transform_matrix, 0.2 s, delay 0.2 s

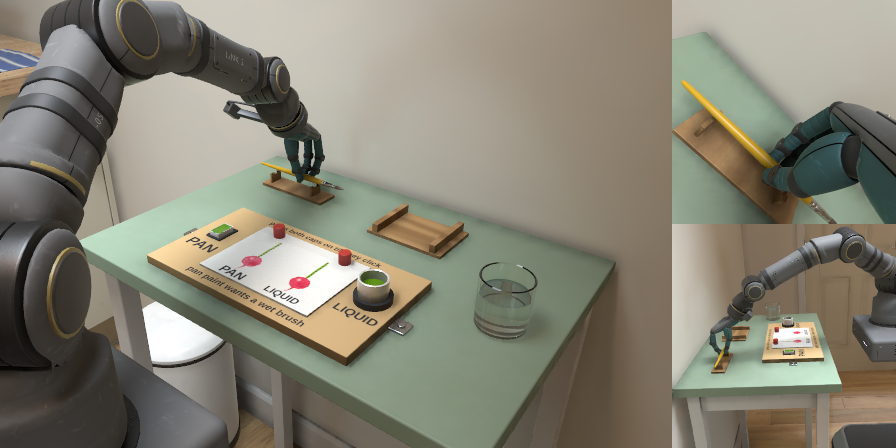R 644 209 837, 0 3 -100, 100 0 0, 4, tips 13 34 105, 17 50 106, 4 51 105. Base. Camera -77 -404 1248, 71 53 -47, 60 -80 1
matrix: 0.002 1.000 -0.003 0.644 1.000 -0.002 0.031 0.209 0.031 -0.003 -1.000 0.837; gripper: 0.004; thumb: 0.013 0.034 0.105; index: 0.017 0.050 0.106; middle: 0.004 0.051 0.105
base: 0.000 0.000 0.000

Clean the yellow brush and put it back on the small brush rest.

matrix: 0.002 1.000 -0.003 0.644 1.000 -0.001 0.029 0.210 0.029 -0.003 -1.000 0.830; gripper: 0.000; thumb: 0.014 0.049 0.099; index: 0.017 0.042 0.103; middle: 0.004 0.045 0.103
